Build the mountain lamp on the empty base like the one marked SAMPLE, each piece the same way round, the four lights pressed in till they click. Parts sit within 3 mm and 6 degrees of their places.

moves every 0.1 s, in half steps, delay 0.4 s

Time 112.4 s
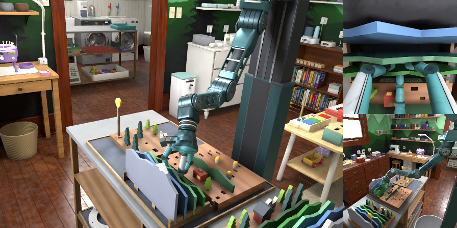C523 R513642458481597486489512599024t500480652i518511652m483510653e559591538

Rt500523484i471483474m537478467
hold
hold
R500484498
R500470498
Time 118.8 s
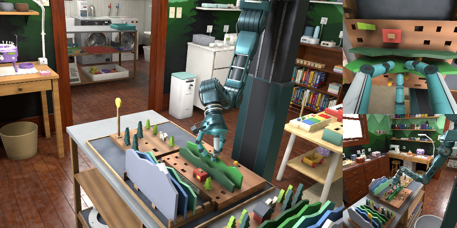C523 R546635483505600496487505599030t500477652i520512653m480512653e573604555

R496464500500496502500t500506498i492496497m508495497
R480460497500486504500t500502499i498499499m503498499
R464464497502476506500t500504499i495497498m505497498
R444476496506466506500t500497502i504502502m496502502
R430488498508456508500
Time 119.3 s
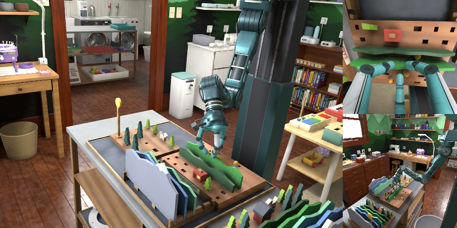C523 R546630483504600496486505599024t500479652i517510651m483510651e572603553

R420498499508448510500t500497501
R414504499508444512500
R414510501508444510500
R418512503510446510500
R420512505510448510500
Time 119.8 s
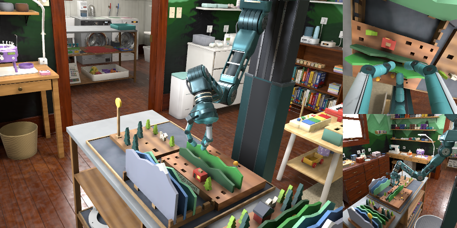C523 R530625483498600501453498588026t500478653i518511652m482510652e560595545

R424512507508448510500
R428510512508448508500
R431510514508450508500
R435506518508450508500
R441506522508448508500
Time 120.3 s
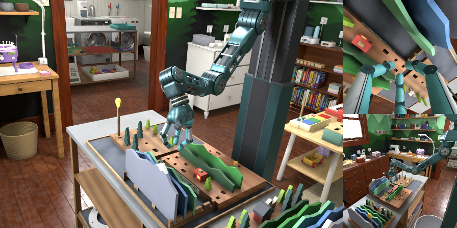C523 R507628484487599505417486554027t500478652i519511652m482511653e545581537

R445502526508446508500
R449498528508444508500
R455496532510442506500
R457494537512442506500
R457492539512442504500
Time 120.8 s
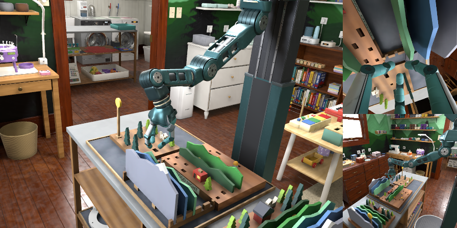C523 R492630489479598504403478513027t500478652i519511652m482511653e536568533

R461492539512440504500
R463492539514440502500
R465494541516442501500
R467492541516442501500e494502508
R471498543518442499500e506530514
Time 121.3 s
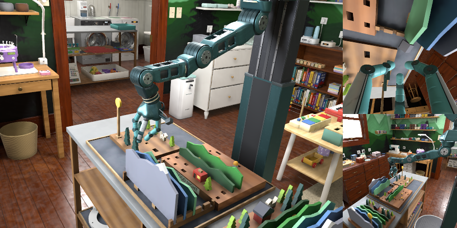C523 R478628499472596499415475454027t500478652i519511652m482511653e529556533

R473500543518444499500e505536516
R477500543518446497500
R482504545518446495500
R490506548518448495500
R500504550518452495500
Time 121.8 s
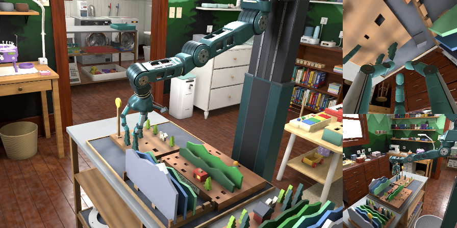C523 R469627511474596499452486413027t500478652i519511652m482511653e527557536

R508504554518454495500
R518502559518456493500
R530502563518458493500
R542502567516460491500
R550502574516460491500
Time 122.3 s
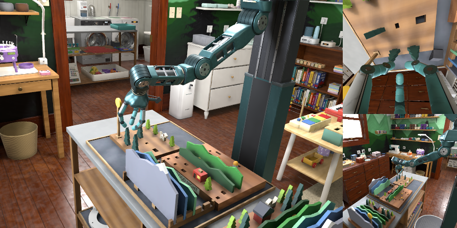C523 R467628524479598503497503400027t500478652i519511652m482511653e533573543

R557506578516458491500
R563514580516460489500
R558522570514466490500
R546530556512472492500
R531534539508480494500
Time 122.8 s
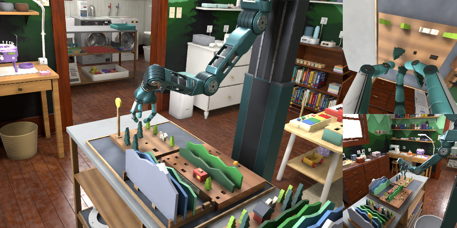C523 R479629543484598511536516408027t500478652i519511652m482511653e547594556

R519534523504488496500
R510522508
R502508502500498498500
R500500500
hold
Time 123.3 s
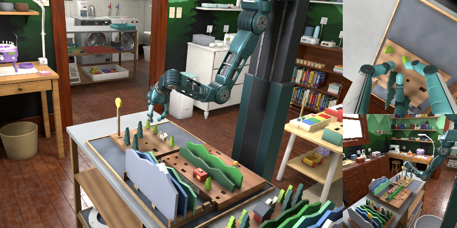C523 R490635557487598517556521420027t500478652i519511652m482511653e560603565

R500500500
R500508500
R500518500
R500524500
R500526500
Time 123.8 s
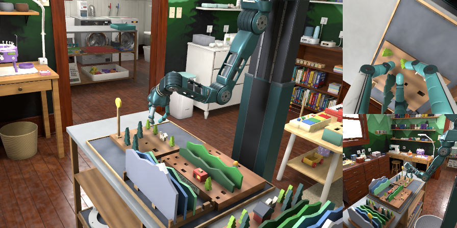C523 R490637558488598516558520421027t500478652i519511652m482511653e562604567

R500522500
R500516500
R500508500
R500504500
hold
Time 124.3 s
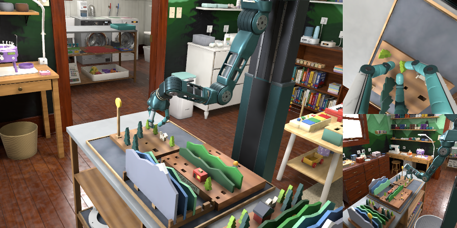C523 R490643558488598517558520421027t500478652i519511652m482511653e563605567

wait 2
Rt500505500i495497500m505497500
Rt500510500i491495500
Rt500505500i495497500m505497500
Rt500505500i495497500m505497500
Rt500503498i495497497m506497497
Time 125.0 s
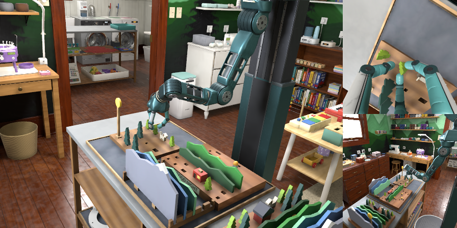C523 R490644558488598517558520421027t500478652i519511652m482511653e563605567

Rt500511494i484491490m516491490
Rt500518489i475486481m525486481
Rt500518489i473484479m527484479
Rt500514490i469482474m531482474
Rt500513492
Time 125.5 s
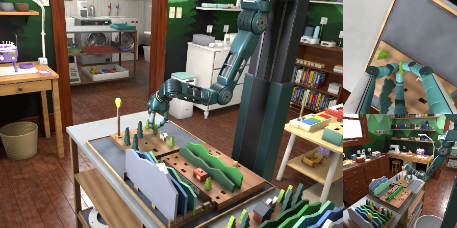C523 R490644558488598517558520421010t500488651i512507653m487507653e563605567

R500500500t500512492i470483475m530483475
Ri470483475
hold
Rt500511493i470483476m530483476
Ri470484476m530484476
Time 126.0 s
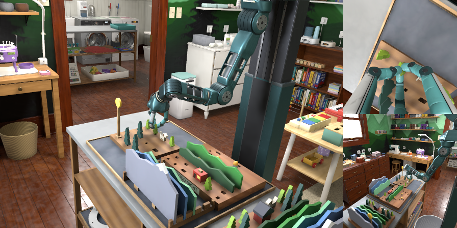C523 R490644557488598516558520421002t500497646i511506651m489506651e563605567

R500492500
R500476500
R496462494500502502500
R490456486498506502500i470484476m530484476
R481456467496512502500t500510493i470484476m530484476
R470456447492518504500i470484476m530484476
R456458426488526506500i470485476m530485476
R445466414486532508500i470485476m530485476
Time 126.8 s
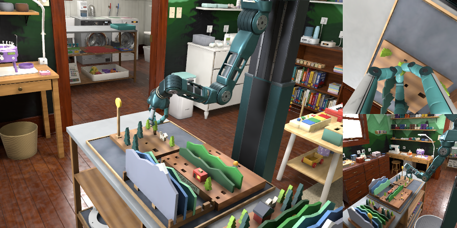C523 R490639557487598516557521420002t500497647i511506651m489506651e562604567

R439472410484536507500i469485476m531485476
R439480410482540509500i469485475m531485475
R449484414480540509500i469485475m531485475
R461488419478538507500i469485475m531485475
R477490425478538505500i469485475m531485475
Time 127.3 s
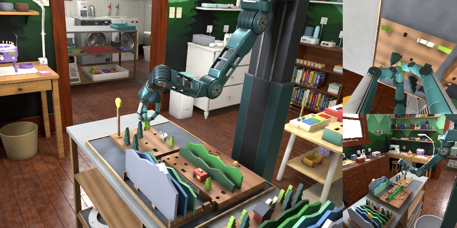C523 R477627536485598509533513406002t500497646i511506651m489506651e544589551

R490490428478542505500i468485475m532485475
R502488428478544503500i468485475m532485475
R510488428476546503500i468485475m532485475
R518486429476548501500i468485475m532485475
R526484431476550499500i468485475m532485475
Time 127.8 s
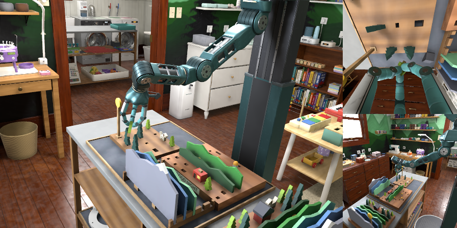C523 R468624514480598497495496400002t500497646i511506651m489506651e531567539

R532480431476552497500i468485475m532485475
R536480431476554495500t500510494i468485475m532485475
R540478431478554493500i468485475m532486475
R546478432480556489500i468486475m532486475
R552476432482556487500i468486475m532486475
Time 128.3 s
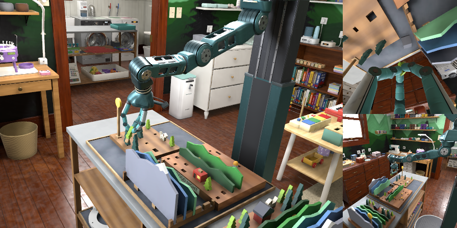C523 R474620495475596486452475416002t500497646i511506651m489506651e529552531

R556474436485554483500i468486475m532486475
R564476436487552482500i468486475m532486475e517502483
R570480438489554478500t500509494i468486475m532486475
R578492439491552476500i468486475m532486475
R580498439493552474500i468486475m532486476
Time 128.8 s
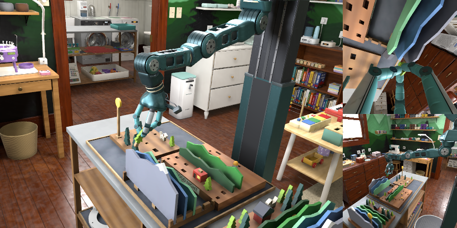C523 R487614476476596483415471456003t500497647i511506651m489506651e532543524

R584508441495552474500i468486475m532486476
R588514441497554474500t500509495i468486475m532486475
R590524445499554472500i468486475m532486475
R588528449499554474500i468486475m532486475
R586534453499554476500i468486475m532487476
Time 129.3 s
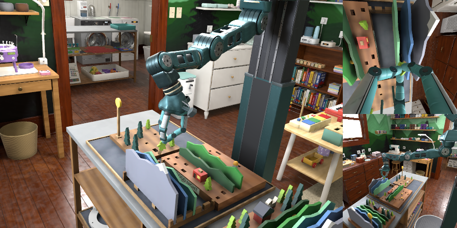C523 R506611461488598485401487500003t500497647i511506651m489506651e537545520

R585540459499554478500t500508495i469487476m531487477
R581544467499554480500i469488477m530488477
R573548474499550482500t500507496i470488477m530488478
R561550482498542486500i469487476m531488477
R544552490500532490500i469487476m531488477
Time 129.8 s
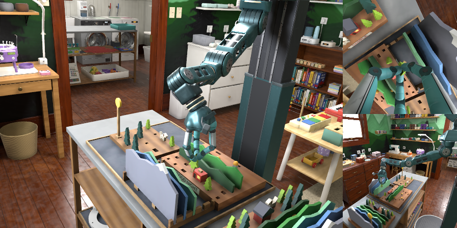C523 R533620446505599487416512552003t500497647i511506651m489506651e550563519

R528548495500522494500i469488477m531488477
R514538498498512496500i470488478m530488478
R506524500t500506496i470488478m530489478
R500512502i470488477m530489478
Ri469488477m530488478
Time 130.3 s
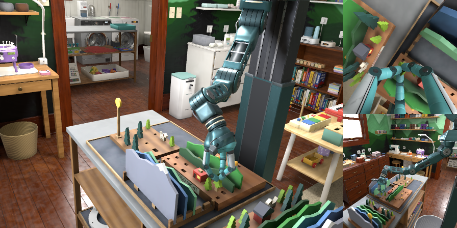C523 R548633441512598484441520578003t500496647i511506651m489506651e560577523

Ri468488476m531488476
R500498500t500508496i467487475m532487475
R500500500502500502500i467487474m533487475
R500506498506498504500i467487473m533487474
R500506498506496504500i468488476m531488477
R500504498504498502500t500507496i469488477m531488478
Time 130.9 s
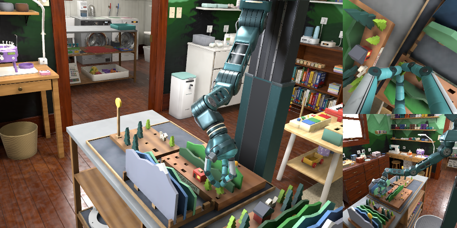C523 R549636441512598483443521579003t500496647i511506651m489506651e561579524

R500504500t500506496i470489477m530489478
R500506500t500505497i470489478m530489479
R500510502i470489479m530489479
R500512502i469488477m531489477
R498512500t500506497i469488477m531488477
